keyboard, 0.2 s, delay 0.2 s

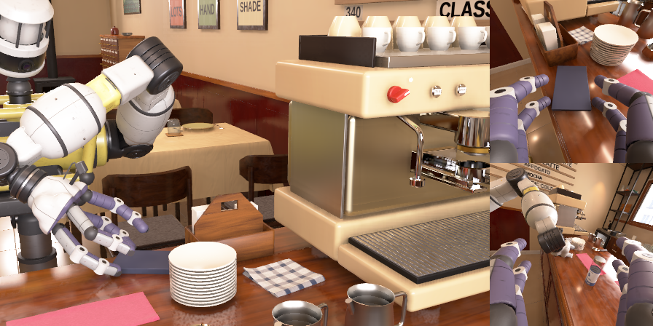R -687 269 1087, 100 7 4, 6 -23 -97, 202, tips 29 -117 235, 29 116 235, -29 116 235, -29 -116 235. L -275 493 1153, 82 57 -4, -4 0 -100, 104, tips 29 65 235, 29 -65 235, -29 -65 235, -29 65 235. Camera 539, 0 25 97, 100 0 0

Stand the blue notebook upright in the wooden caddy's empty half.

L> d1 f2 x1 index 0 0 1 middle 0 0 1 ring 0 0 1
